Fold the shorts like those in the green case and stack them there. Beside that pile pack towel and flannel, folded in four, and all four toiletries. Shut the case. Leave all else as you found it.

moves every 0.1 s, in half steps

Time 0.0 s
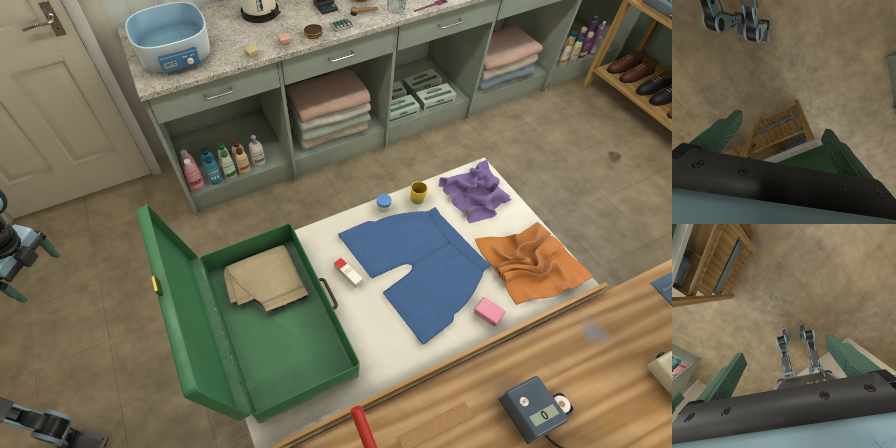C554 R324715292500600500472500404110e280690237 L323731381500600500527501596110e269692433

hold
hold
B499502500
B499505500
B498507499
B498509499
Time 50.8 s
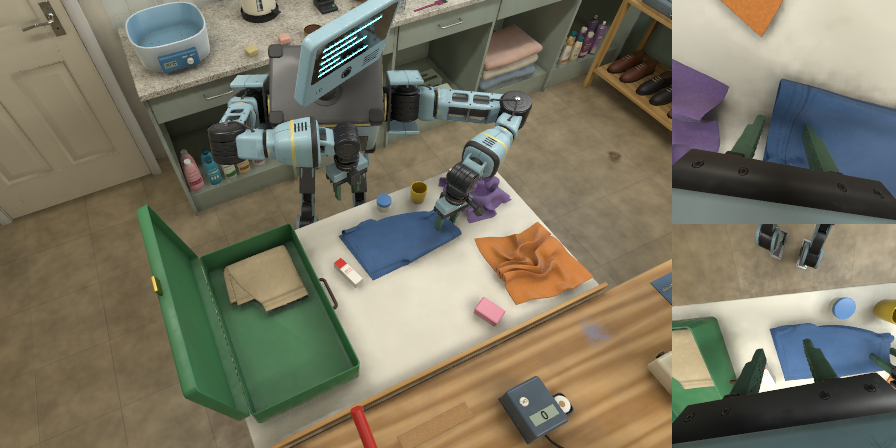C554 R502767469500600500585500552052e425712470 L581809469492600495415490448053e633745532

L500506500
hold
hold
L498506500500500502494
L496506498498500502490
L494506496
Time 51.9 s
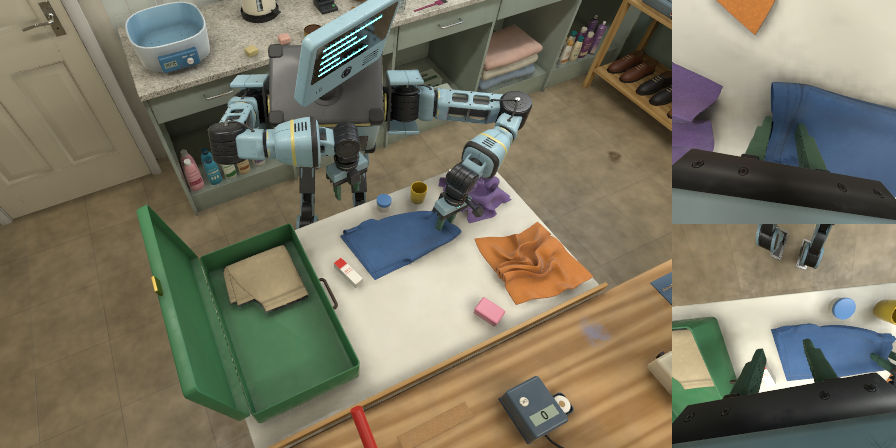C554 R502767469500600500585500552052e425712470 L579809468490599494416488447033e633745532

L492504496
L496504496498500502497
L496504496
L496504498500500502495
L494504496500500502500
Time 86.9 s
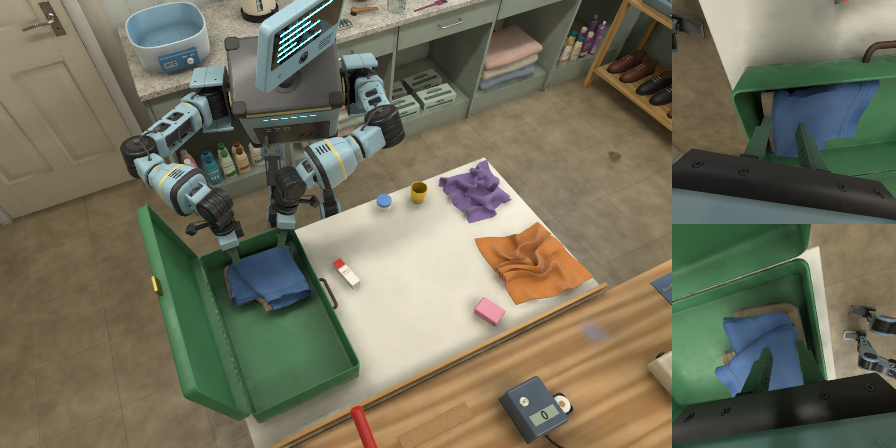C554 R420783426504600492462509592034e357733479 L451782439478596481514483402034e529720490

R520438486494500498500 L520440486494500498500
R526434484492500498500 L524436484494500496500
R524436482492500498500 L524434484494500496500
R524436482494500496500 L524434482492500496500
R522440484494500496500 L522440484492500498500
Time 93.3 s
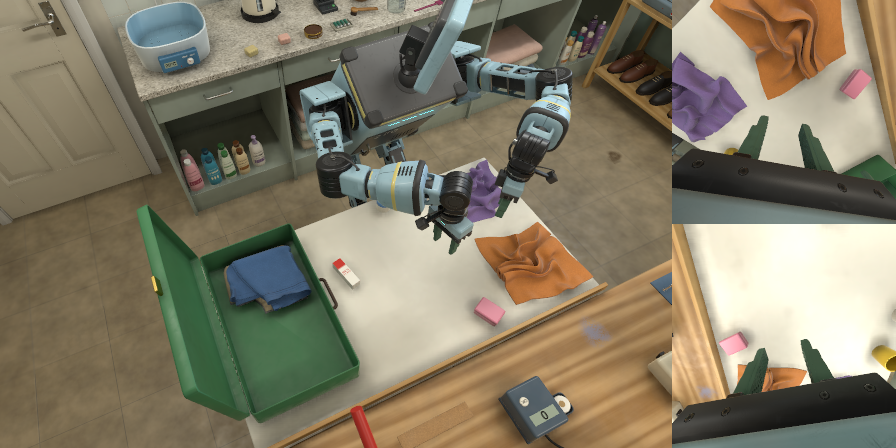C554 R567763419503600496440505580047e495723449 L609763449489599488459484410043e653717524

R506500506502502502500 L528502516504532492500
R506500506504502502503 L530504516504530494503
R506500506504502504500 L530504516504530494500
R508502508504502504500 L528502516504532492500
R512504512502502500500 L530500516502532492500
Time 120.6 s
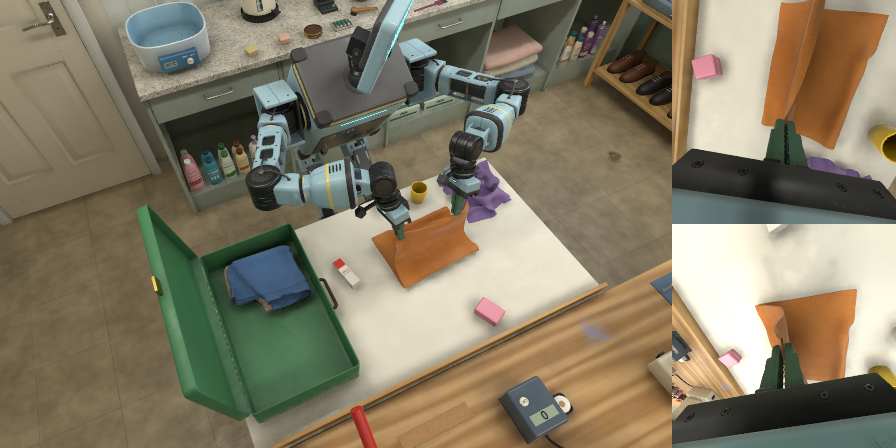C554 R540777436528594481458530586004e448734449 L581777456499594466458530585002e630734536

R484534530504498504500 L484536532506498502500
R484534530 L484538532504498502500
R482540530504500502500 L484542532504498502500
R484536526504498502500 L486536530504498502500
R486536526504498502500 L486536530
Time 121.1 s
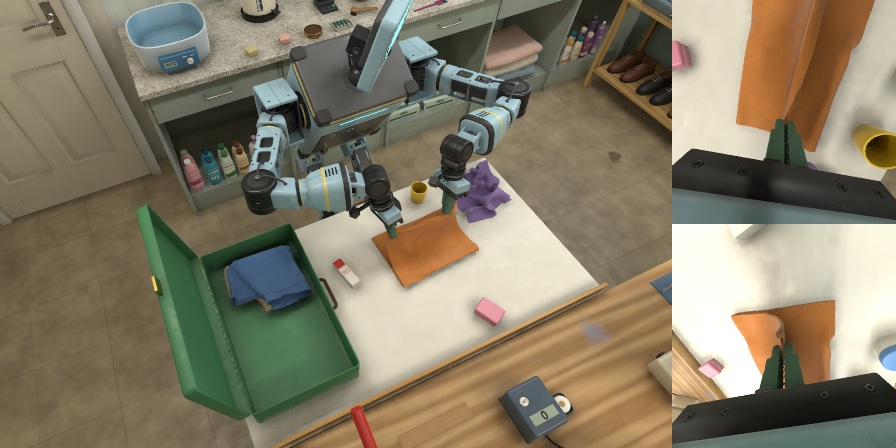C554 R536787444526595484456527586004e444738449 L577787465498595470456526586003e632738538

R486534526504500502500 L488534528504500500500
R486532524504500502500 L488534526504500502500
R488530522504498502500 L490532524504498502500
R490528520 L492528522
R490526518502498502500 L490526520504500500500
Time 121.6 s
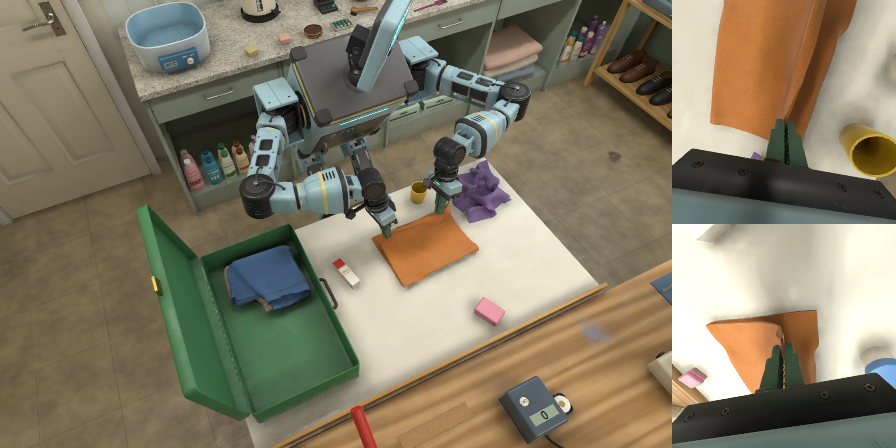C554 R532796451525596487455524586004e442742448 L574796473497596472455523586003e633742540

R490526518 L492526520504500500500
R492524516504500502500 L492526518
R494524516 L492526516502498502500
R494522514502500502500 L494524516
R494520512502498502500 L496518514502498500500e502502502
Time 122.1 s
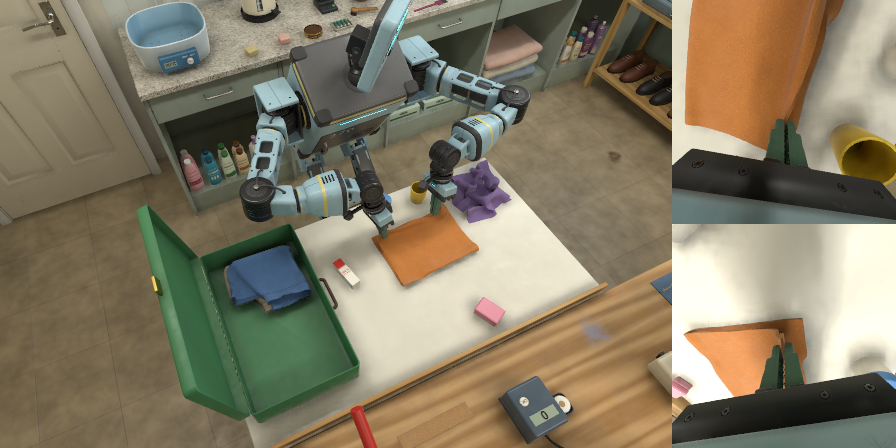C554 R530802455524596489454521586004e441746448 L571803477496596474454521586003e634746541

R496512508 L496510508
L498504504502500500500
hold
hold
L500500500
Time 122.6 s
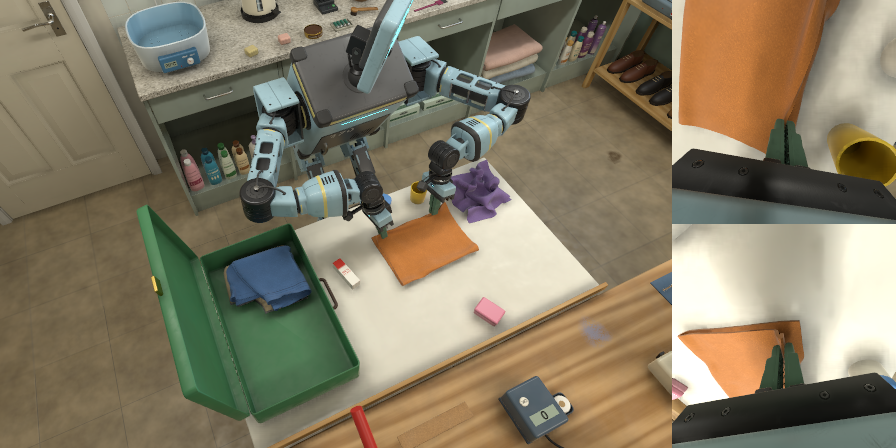C554 R530804456524597490453521586004e441747448 L571804478496597474454521586003e634746541

hold
R498500500500500500511 L500500500500500500510
R496502504 L500502504
R496502508500500500522 L498502506500500500515
R496502508 L496502506
R496494508 L496494506
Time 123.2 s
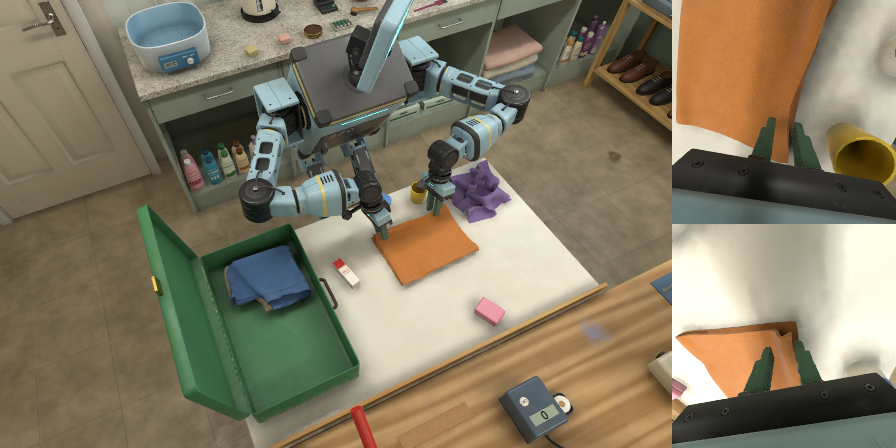C554 R529804457524597489453521586030e440747448 L571804479496597474454521586024e634746541

R496476510 L498474504
R496458510 L498456504
R494452510e498468502 L498452506
R496448508500500500503 L498448502500500500506
R502440498 L502440494
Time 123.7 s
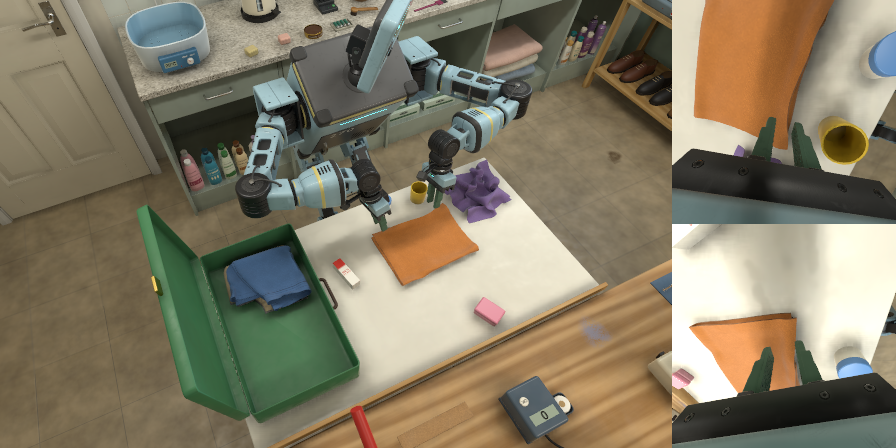C554 R528793459524596489454521586033e440741449 L570793480496597474454521586028e634741542

R504434490500500502504 L504434488500500500507
R506432488 L506432486
R506432488500500500503e506480502 L506432486500500500505e492462498
R506432488e506464506 L506432486e492460498
R504442490 L506442488
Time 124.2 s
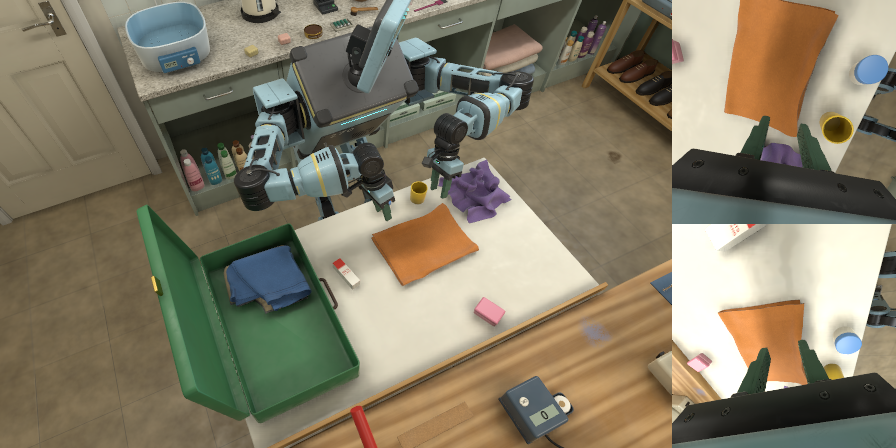C554 R529775456524597489453521586040e441732450 L572775476496597474454521586040e633731541

R504468494 L502468494
hold
hold
hold
B502499500
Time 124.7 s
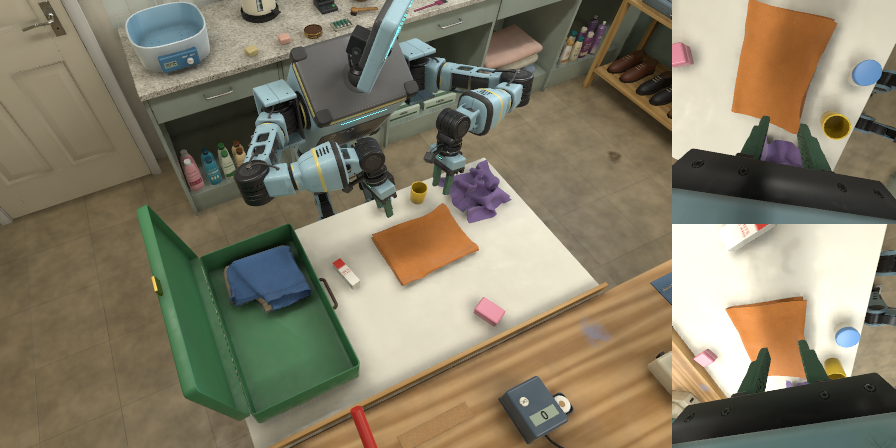C554 R530771455524597489454521586040e442730450 L572771476496597474453521586040e632729541

B507493500
B515485500
B524477500
B529473500
B529472500
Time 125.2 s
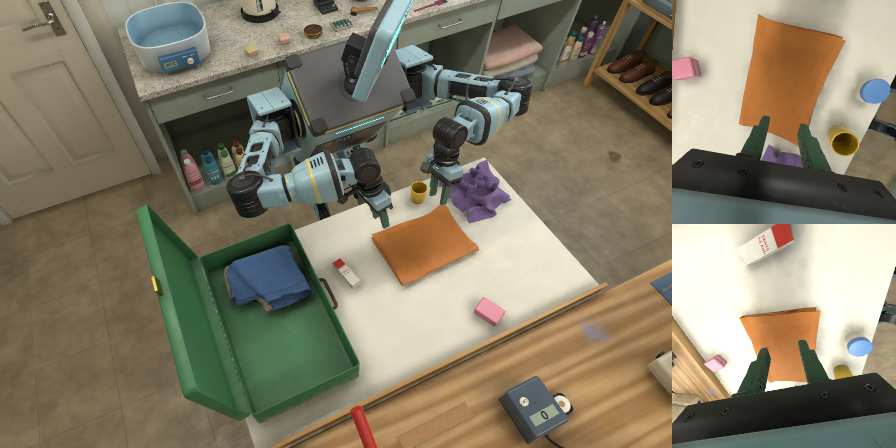C554 R526771443524597489454521586040e438730438 L568771463496597474454521586040e628729529

B526475500
B519481500
R500498504 B510490500
hold
hold
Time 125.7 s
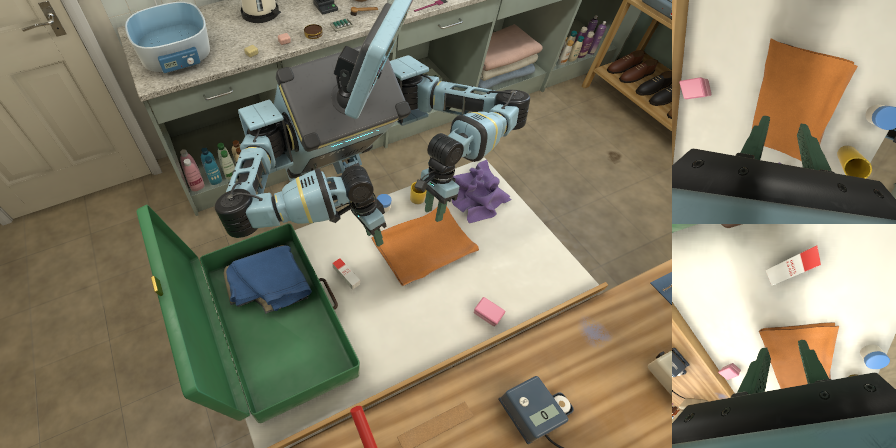C554 R522771431524597489454521586040e433730426 L564771451496597475454521586040e624729517

hold
hold
hold
hold
hold
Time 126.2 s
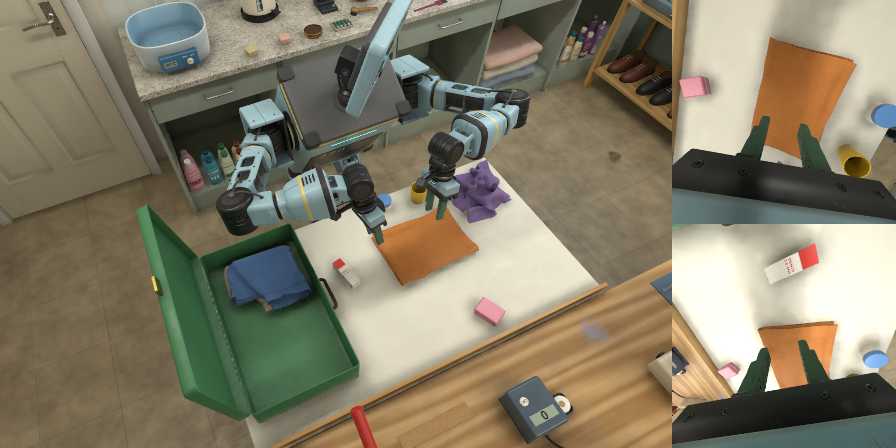C554 R522771432524597489454521586040e434730427 L564771452496597474454521586040e624729517

R502502490500490500506 L492502506500490500506
R504504480502482500500 L486504510500482502500
R504504478502478500500 L482504512500478502500
R506504478500478500500 L482504512500478502500
R506504478500478500500 L480504512500478502500
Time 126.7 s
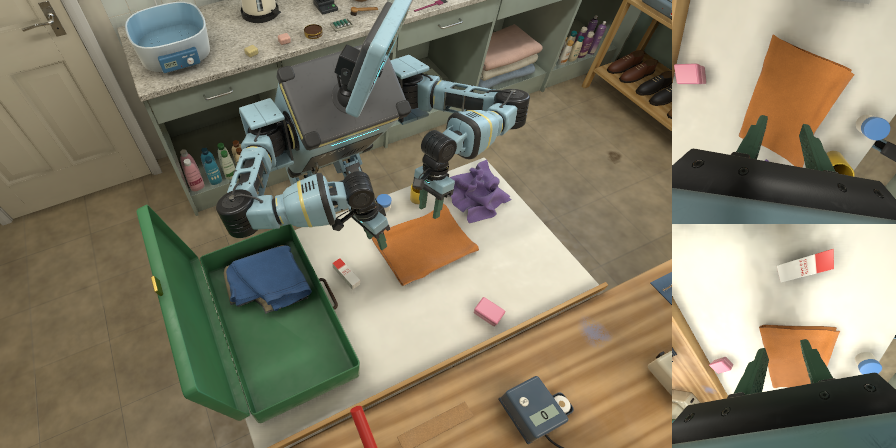C554 R523772428525597494441520578046e434732426 L561772455499597474441520578046e623729516

R508506480502478500500 L480504510500478502500
R508506480502478500500 L480506508500478500500
R510506482500476500500 L480506508502478500500
R510506484500476500500 L480506508502478502500
R512508484502476500500 L478508508500476502500
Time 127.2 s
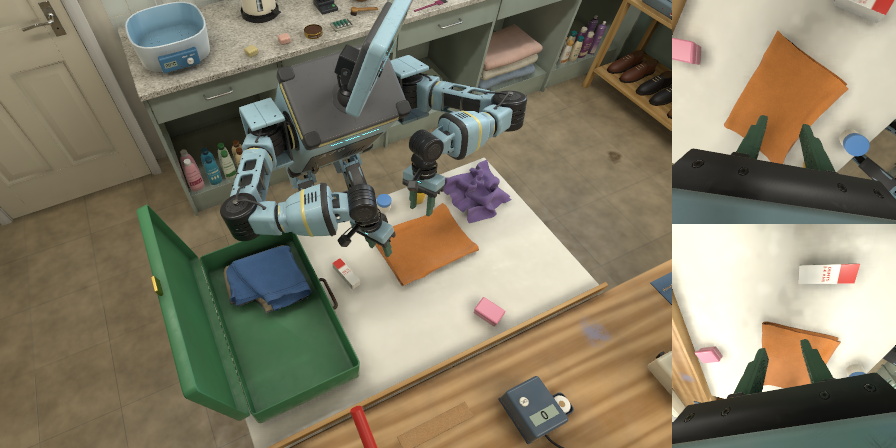C554 R525774423525597500425519564046e436735426 L555773457503597475425519564046e620727512

R512508484502474500500 L478508508500474502500
R512508484500474500500 L476508506500476502500
R514508486500474500500 L478508506500476502500
R514508488500476502500 L478508504500474502500e480488482
R514508488500476502500 L478508504500474502500
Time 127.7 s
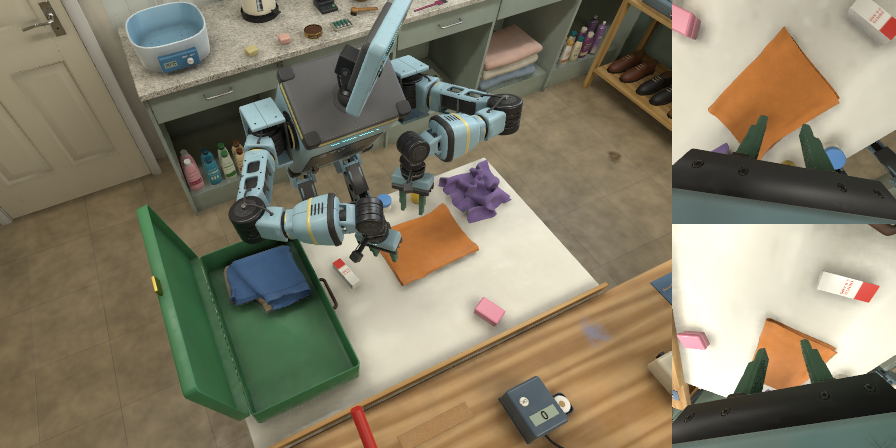C554 R529776419524597507412518544046e441737425 L549776459508597476412518544046e615725507

R514510490500474502500 L476508502498474502500
R516510490500474500500 L476510502498476502500
R518510492500474500500 L476510500500476502500
R516510494500474502500 L478510500500474502500
R516512494500476502500 L478512500500474502500
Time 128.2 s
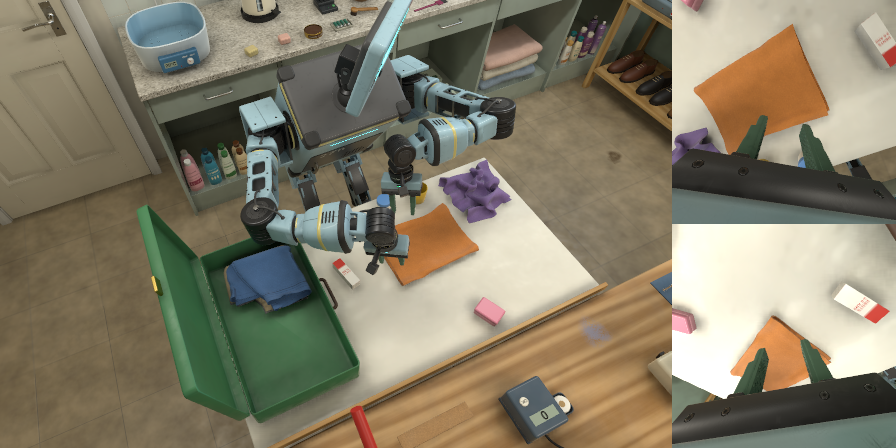C554 R533778416520597513404517521046e448739425 L543778460512597477404517521046e609724501

R516512494500476502500 L476512498500476502500
R516512496500474502500 L476512496498476500500
R516514498500474502500 L478514496498474500500
R516516498500474502500 L478514496498474502500
R516514498500474502500 L476514494500474502500
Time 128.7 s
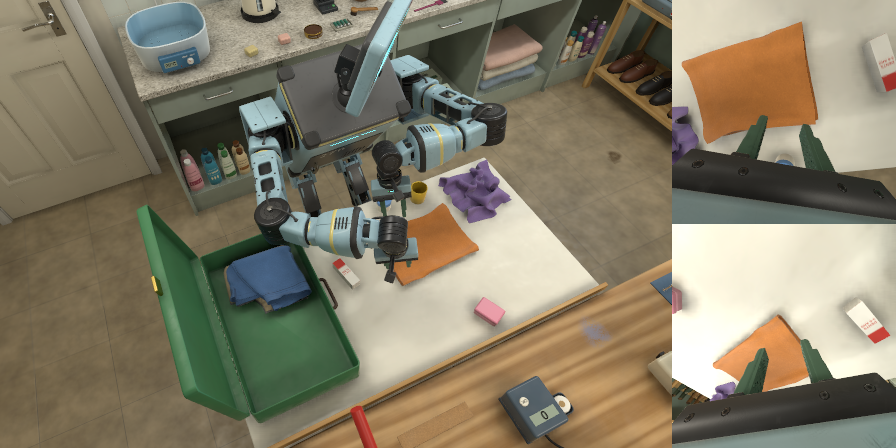C554 R537782415514597518401515497046e457741426 L536782459516597479401515497046e601725495

R518514500500476500500 L478514492500474502500
R516516500498476500500 L478516492498476502500
R516516502498474502500 L478516492498476502500
R516516504500474502500 L480516492498474502500e470500484
R516518504500474502500 L480518490498474502500
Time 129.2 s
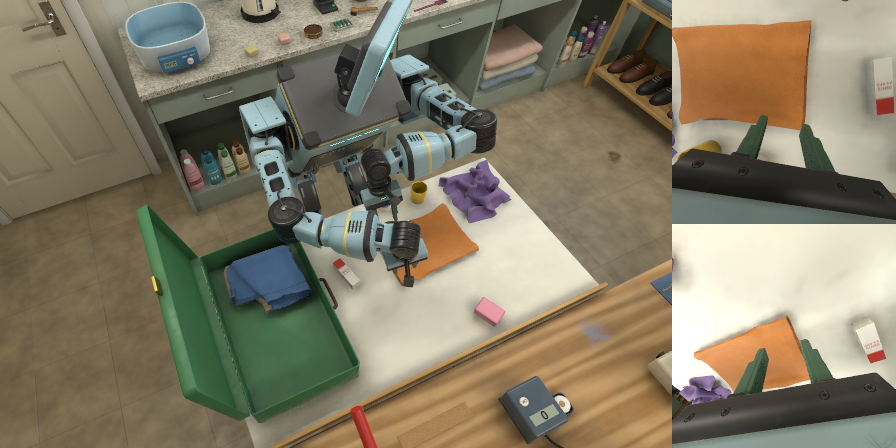C554 R542786415508598520405514473046e465743428 L531786457519597483405514473046e594726490

R516518506498474502500 L480518488498474502500
R514516506498476502500 L482516490498476502500
R508510504500486500500 L490510494498486500500
R504504502500496500500
L500500498500500500500
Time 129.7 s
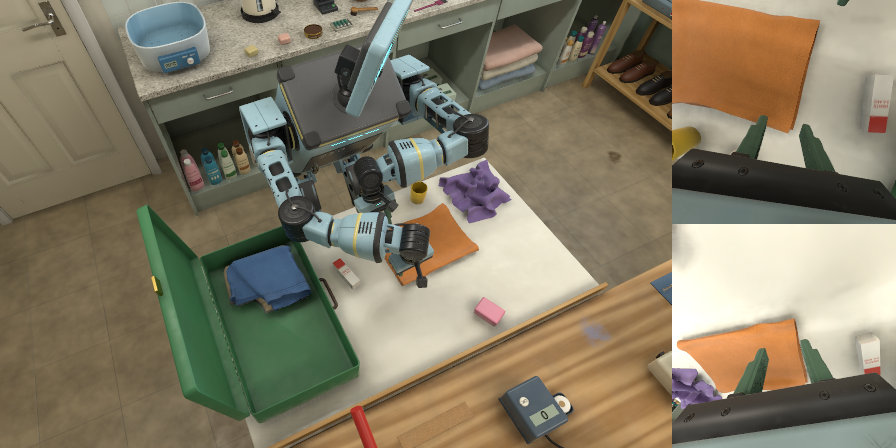C554 R545790417504598521410512458046e470744430 L527790455521597484410513458046e589727488

hold
R500502500 L500504500
R498526502 L498526500500498500500
R498552506500502498503e490520494 L498550500500496498503
R498562508502504498500 L498562500502496498500
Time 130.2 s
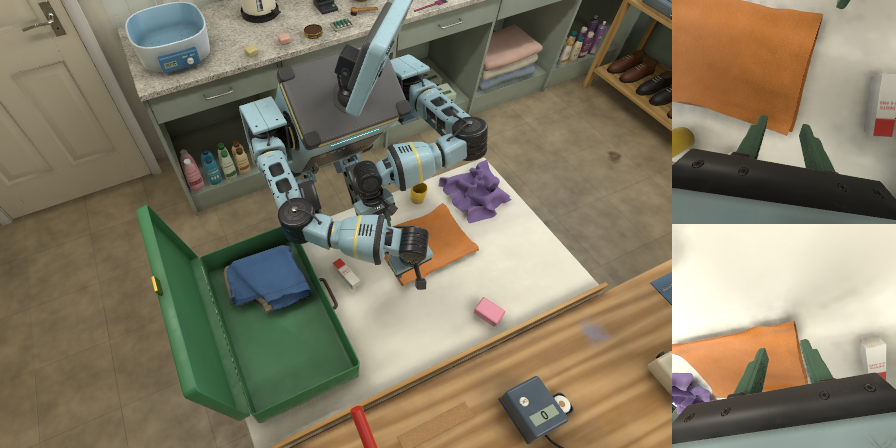C554 R545795417504598521410513459049e469746430 L527795454521597485411513457046e588731487

R498558508502504498500 L496558500
R500544506 L498544500500498500500
R500528502 L500528500
R500520500 L500520500
R500518500 L500518500
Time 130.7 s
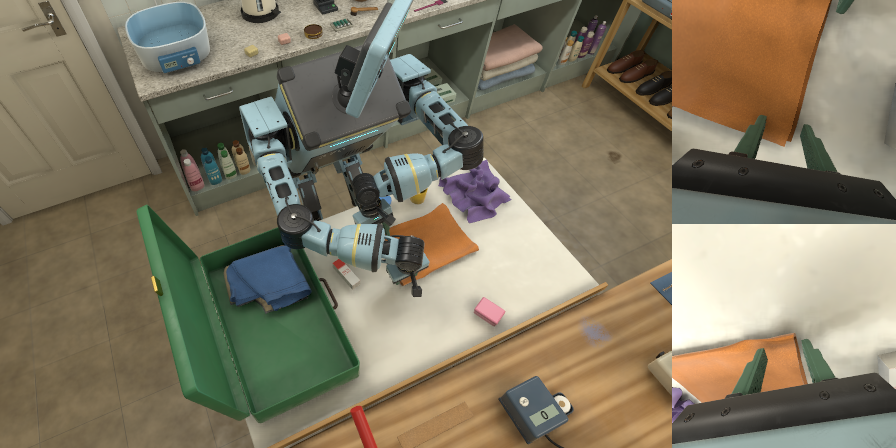C554 R544806418505598521409514460049e468752429 L526806454522597486411513455049e587737485

R500518500 L500518500
R500516500 L500514500
R500510500 L500508500
hold
hold
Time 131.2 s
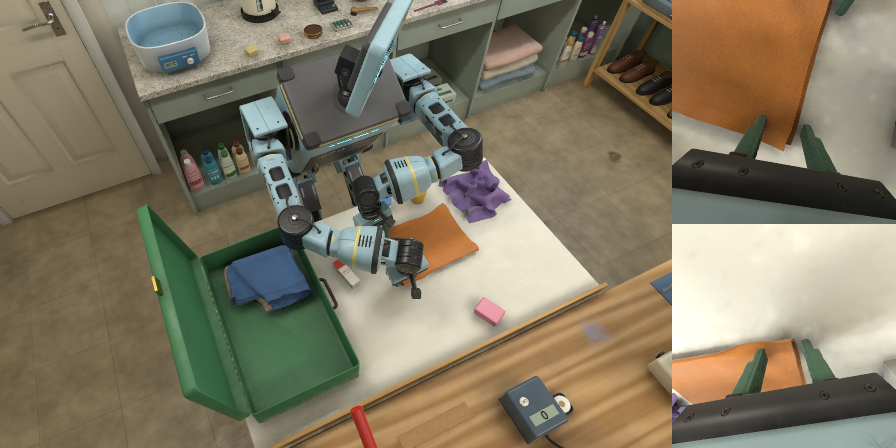C554 R544809419505598521409514460049e468753429 L526808454522597486411513455048e587738485

R502504500500500498496 L502504502500500498496
R504504500502500498492 L504504502502500496492
R506504502502500498500 L504504502
R508504504502500496493 L506504502502500498493
R508504504 L508504504502500498500
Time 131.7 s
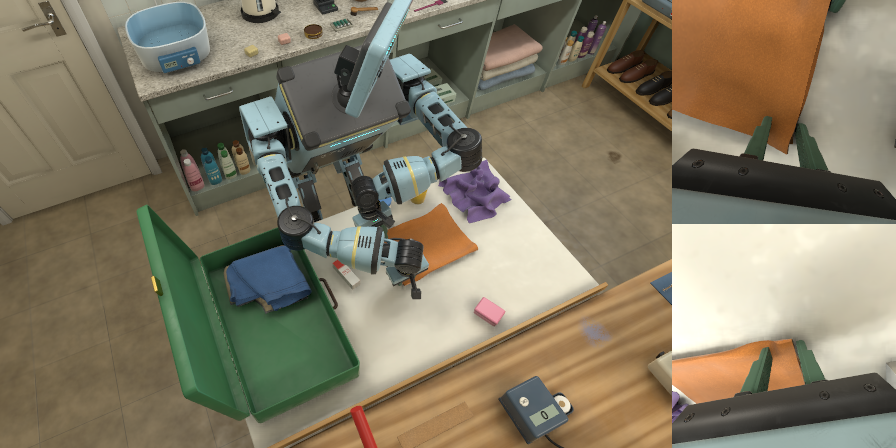C554 R545809419507597522409515461035e468754429 L527808455523596486412515456034e587738485

R508502502502500496496 L508502504502500496497
R508502504
R508502504502500496496 L506502502502500498495
L506502502502500498500
R506502502502500498495 L506502502500500498497
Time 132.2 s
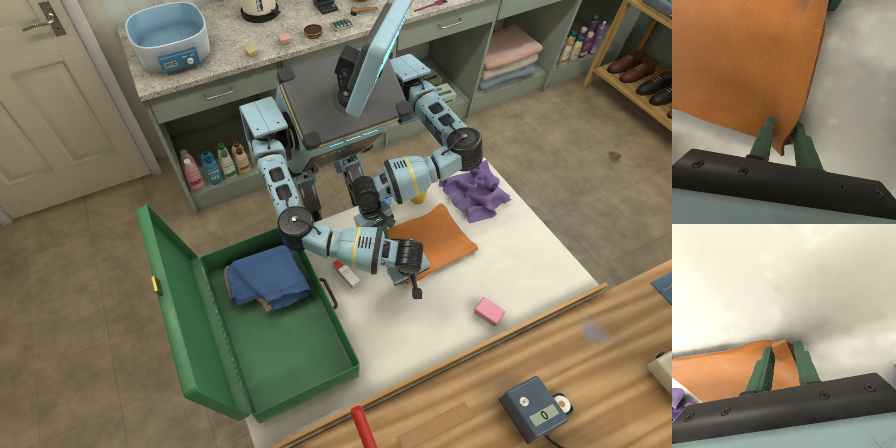C554 R546809419509597523410518461028e468754429 L528808455525596487412517456026e587738485

R506500502502500498500 L506502502500500496500
R506500502500500496495 L506502502502500496495
R504500502 L504500502
R504500500502500498491 L504500502502500498491
R508498502502500496491 L508500504502500498491e496492500
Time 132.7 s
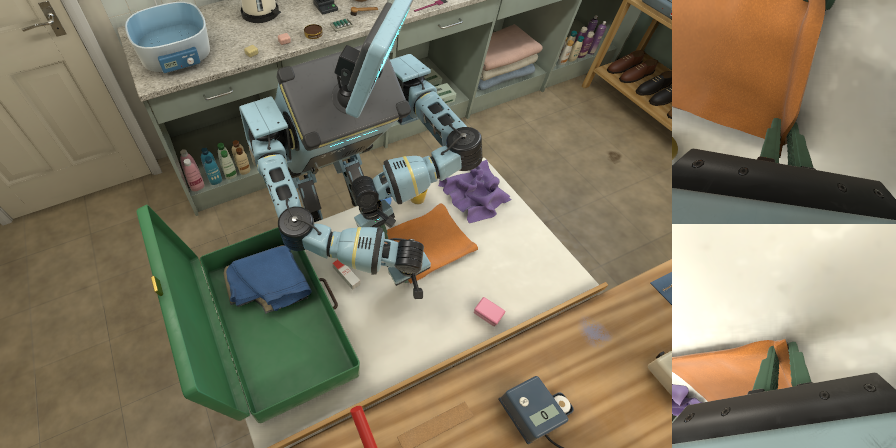C554 R548809420511596524410520461015e468755429 L529808456528595488413520456011e586737485

R508498504502500496492 L508502504502500496495
R504498502502500498493 L504500504502500498495
R502500500500500500493
R502500498500500500493 L500502500500500500500
R500500498500500500493 L500502500
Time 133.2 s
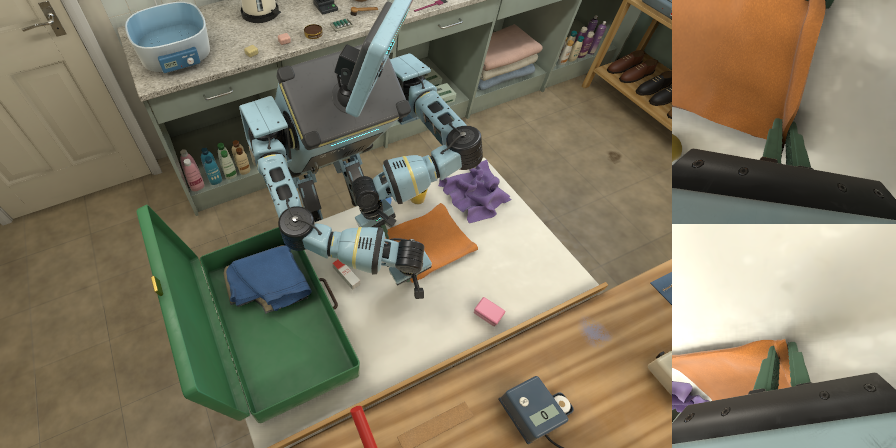C554 R549808420513596525411522461014e468755430 L530808456530595489413522456007e586736485

R500500500
hold
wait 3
R504480500500500498500 L506480502500502498500
R508458502500500496500 L512458504
R510446502500502496500 L514448506502504496500
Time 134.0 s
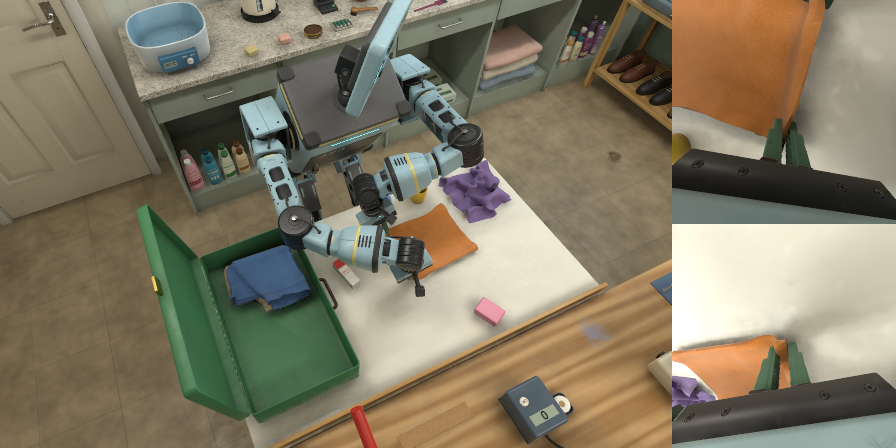C554 R549804420514596525411523461013e468753429 L531804457531595489413523457007e587733485

R510448502500502496500 L516450506502504496500
R510448502500500496500 L514450506502504496500
R510452502500500496500 L514450506502504496500
R512450502500500496500 L514448506502504496500
R510450502500502496500 L514448506502504496500
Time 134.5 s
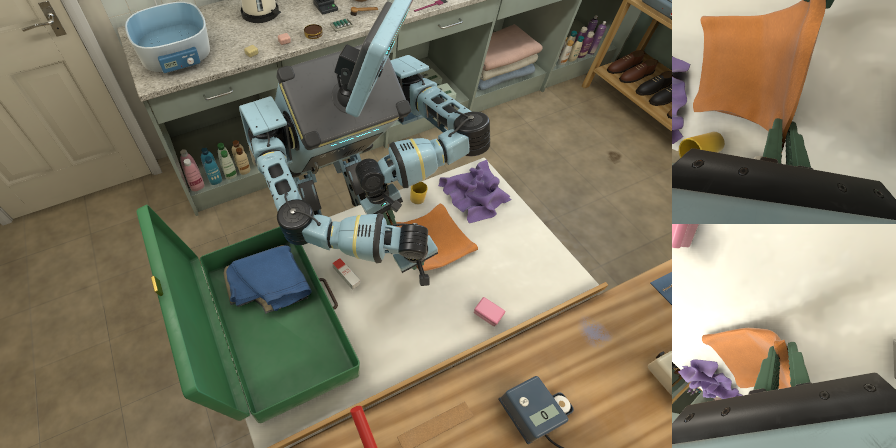C554 R552791421517595525411526462013e469746430 L535791458533594489412527460007e590725489

R510448502500502496500 L514450504502504496500
R508452502502500496500 L512454504
R506470502 L508472504500502498500
R502492500 L504490502
hold
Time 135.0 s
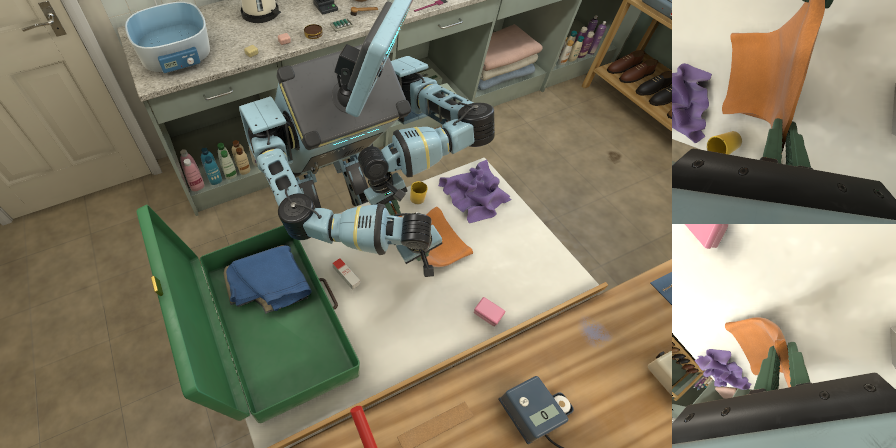C554 R554781422520594526412529462013e471742430 L538781459535593488412529463007e592720491

hold
R504474494500510496500 L516474500502508496500e500458518
R510448490502520492500 L532448500504518492500e508436532
R510434490502522490500 L538436502502522490500
R510440488502522490500 L540440500502522490500
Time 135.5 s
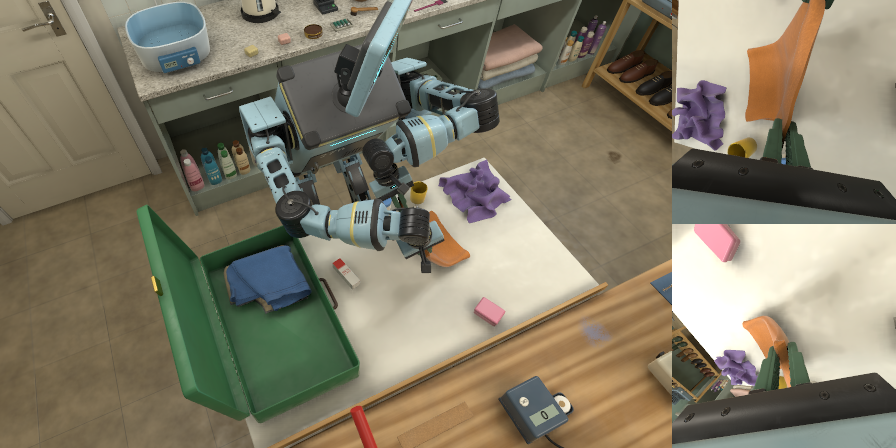C554 R556772420527593524410534473013e469738430 L544772459539591485410534472007e594711496

R510442486504522490500 L540442496502522490500
R508442486502522488500 L538442494502522488500
R506444488500522490500 L536442494502522488500
R506444488500522490500 L536444494502522490500
R504448486502522490500 L534448492500522490500
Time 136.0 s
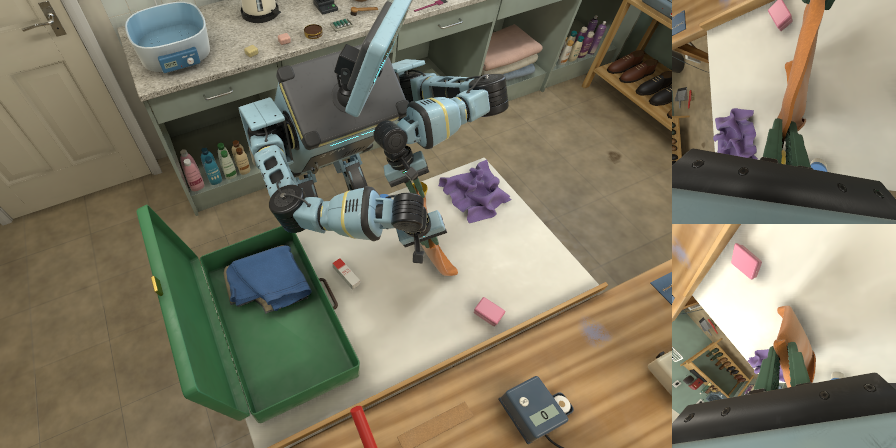C554 R558756417541589519410543492013e467732430 L554756457543587478410543492007e600705504

R502450484500520490500 L534448490500522490500
R500450484500520490500 L532450486500522490500
R500452484500522490500 L530452486500522490500
R498454484498522490500 L528454484500520490500
R496456482498522490500 L526456482500520490500
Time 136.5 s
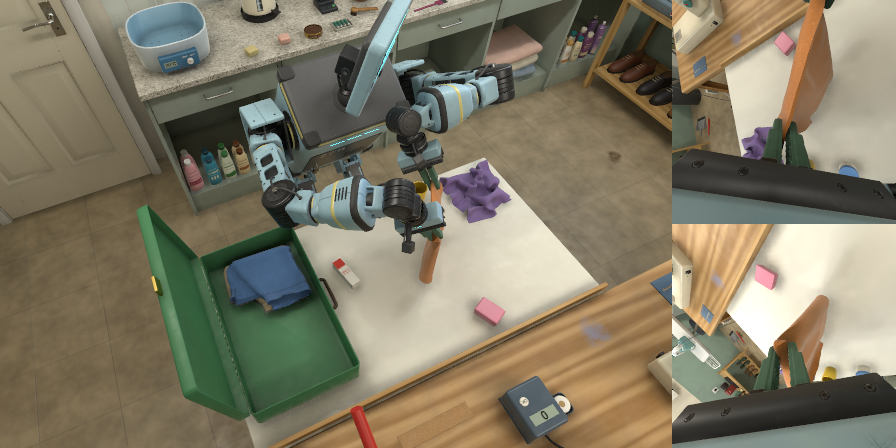C554 R558744414551585511414550508014e463727430 L562744454545584469414550508007e604701511

R494456482498522490500 L526456480498520490500e508486522
R496458482498522492500 L526458480498522490500
R496460482496520492500 L528458478498522490500e512500514
R496460482496520492500 L528460476498520490500e514504510
R496462482496522490500 L526462476498520490500
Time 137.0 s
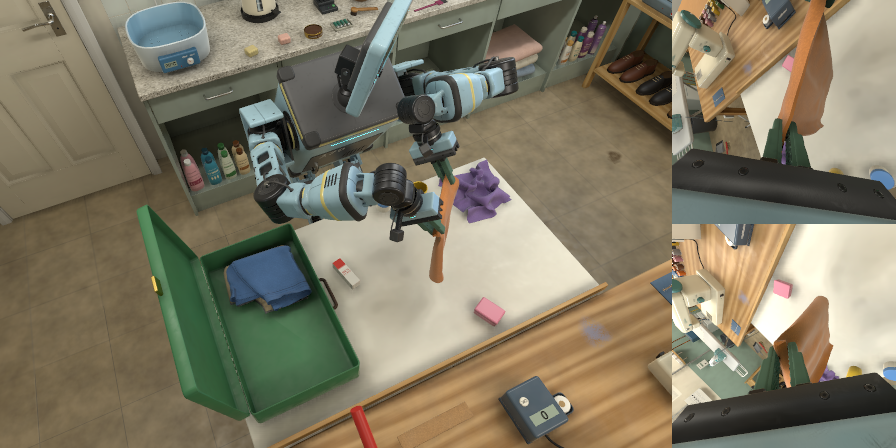C554 R557731409560580498422558524014e459722430 L569731447545579458423558525007e607700515

R496464482496522490500 L526462476496520490500
R496466482496522492500 L528464476496520490500
R496466482496522494500 L528466472496520492500
R496468482496522492500 L526468472496520492500
R496472482496520492500 L524470474496518492500
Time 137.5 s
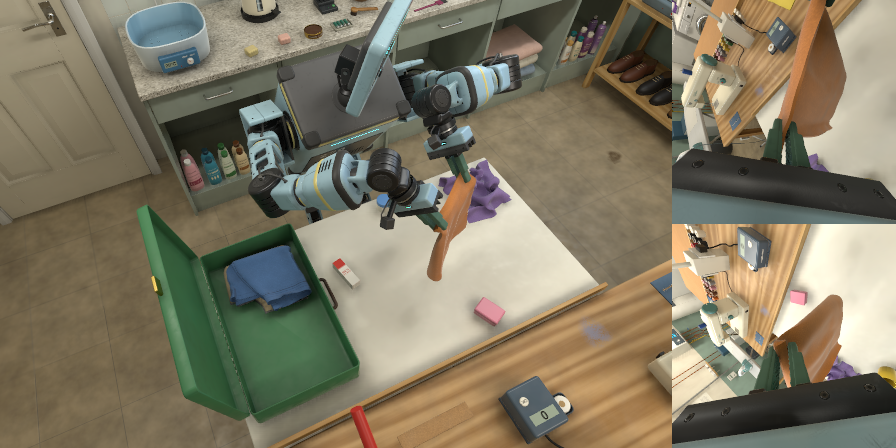C554 R557722405564575483434565537014e456718431 L576722440542573447433565537007e610700518

R496482488496512496500 L514482484498512494500
Re496488504 L508494494
hold
R498502496
hold
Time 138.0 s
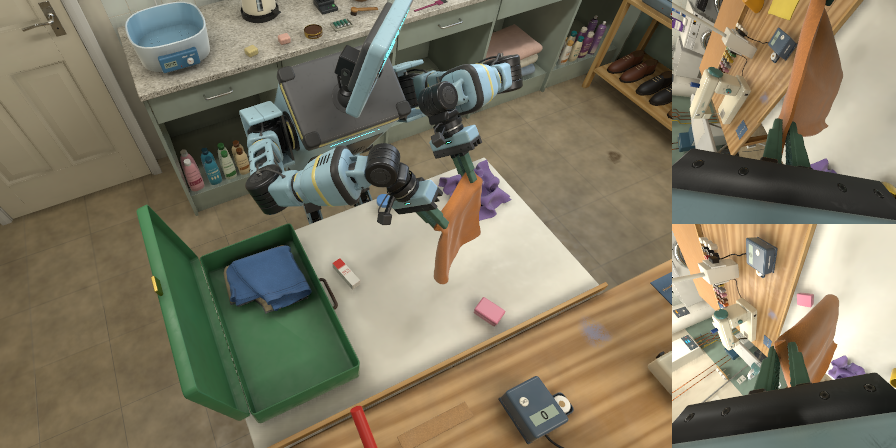C554 R557719404565573479437567539014e455715432 L578719438541572444437567540007e611701519

B500500497
B500501488
B500502475
B500502461
B500502449
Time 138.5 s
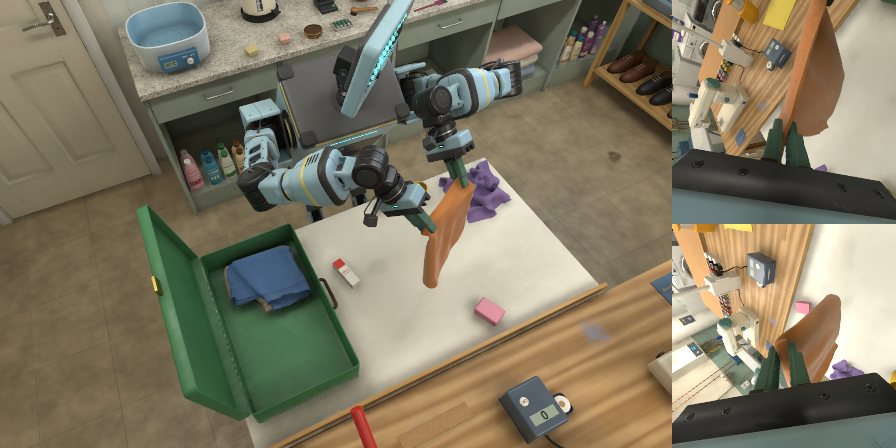C554 R547719400563573474440567544014e447715435 L570719432537572441440567544007e609701511

B499503439
B499504432
B500504428
B500504426
B500503427
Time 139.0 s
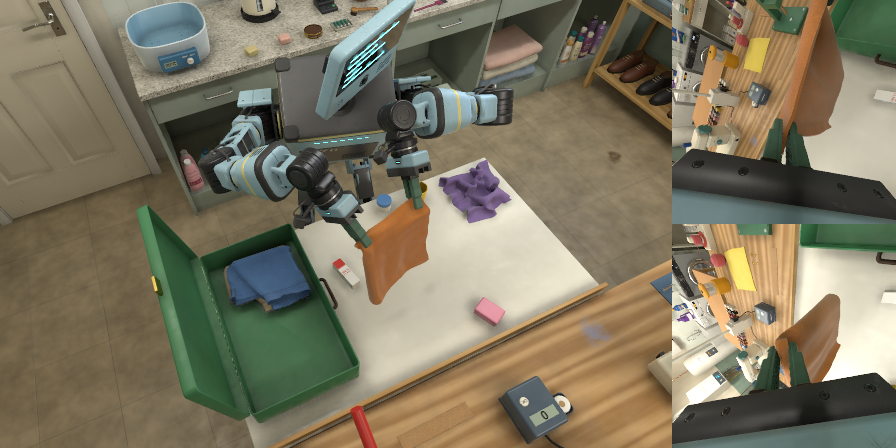C554 R512719392556573460452567556014e420715451 L542719418523572434452567556007e596701483

B500503431
B500503438
B500503447
B500502459
B500501472
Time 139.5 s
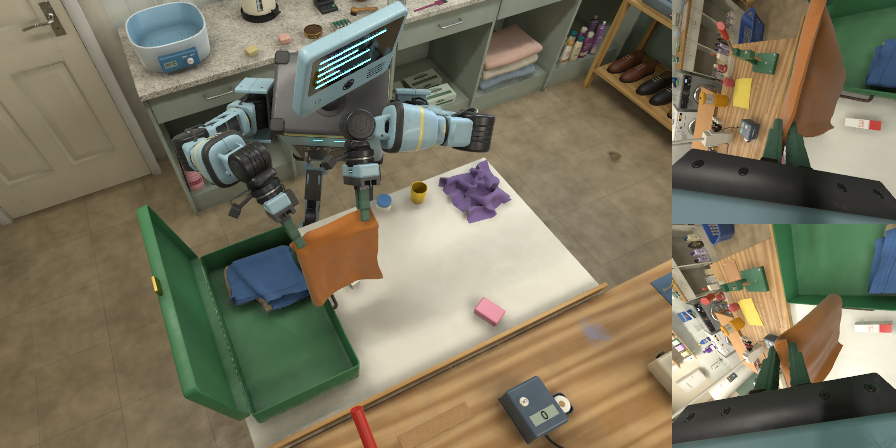C554 R473719392544573448467567566014e401715469 L509719410506572431467567566007e579701462

B500501486
hold
hold
hold
hold
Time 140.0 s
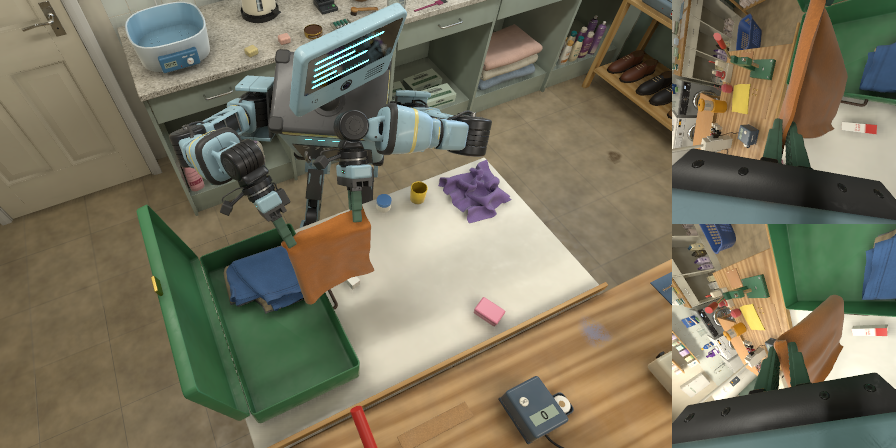C554 R470719392543573447469567567014e399715471 L506719409504572430469567567007e578701460

hold
hold
R500500500500500500500 L500500500500500500500
R500500500 L500500500
hold
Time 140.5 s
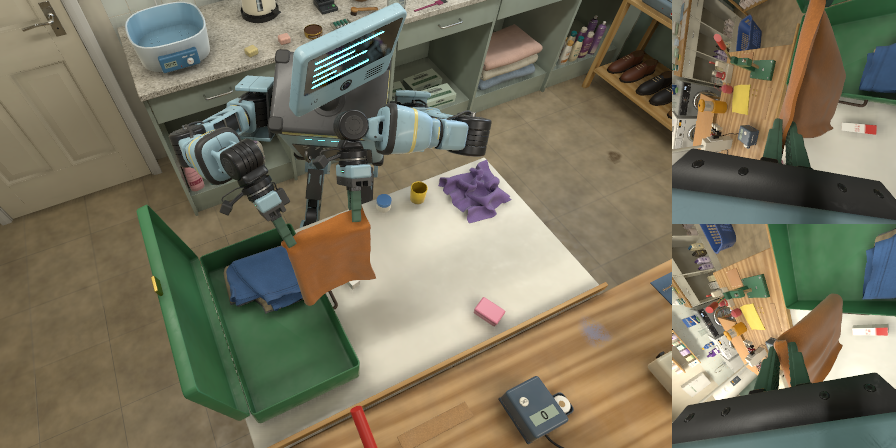C554 R470719392543573447469567567014e399715471 L505719410504571430469567567007e577701460

hold
hold
hold
hold
hold
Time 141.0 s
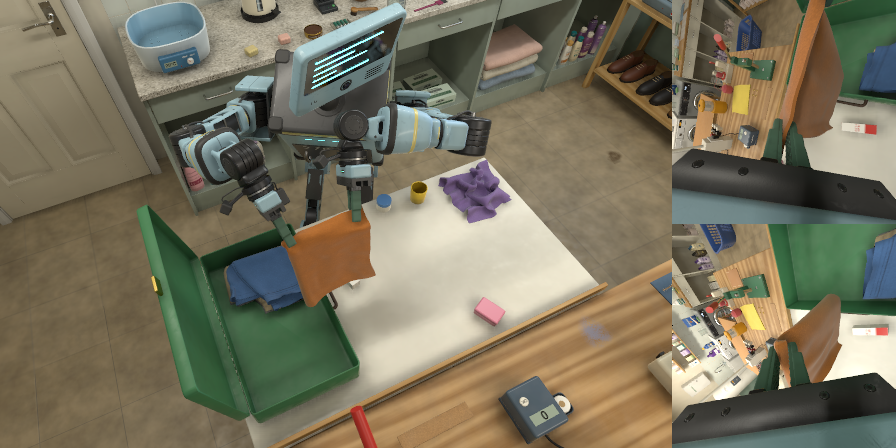C554 R470719392543573447469567567014e399715471 L505719410504571430469567567007e578701460

hold
hold
hold
hold
hold
